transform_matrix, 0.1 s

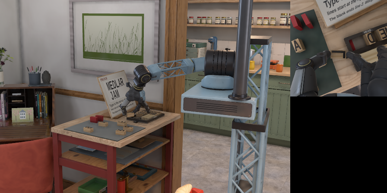R 625 -260 71, 39 -27 -88, -55 -84 1, 47, tips 0 -37 176, 30 116 164, 0 34 178, -30 116 164. Base. Camera -229 1670 616, 36 -91 -21, -93 -37 1
matrix: 0.740 -0.545 0.394 0.625 -0.475 -0.838 -0.268 -0.260 0.476 0.011 -0.879 0.071; gripper: 0.047; thumb: 0.000 -0.037 0.176; index: 0.030 0.116 0.164; middle: 0.000 0.034 0.178; ring: -0.030 0.116 0.164
base: 0.000 0.000 0.000

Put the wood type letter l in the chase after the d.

matrix: 0.512 -0.819 0.258 0.622 -0.715 -0.573 -0.400 -0.295 0.476 0.020 -0.879 0.070; gripper: 0.032; thumb: 0.000 -0.036 0.176; middle: 0.000 0.031 0.178; ring: -0.030 0.117 0.163
